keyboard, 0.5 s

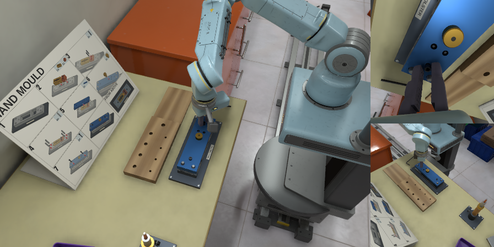R 49 713 569, 0 100 -1, -90 0 -44, 14. Camera 1520, 0 79 62, 100 1 0

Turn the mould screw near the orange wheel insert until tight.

> d6 s3 i1 q62
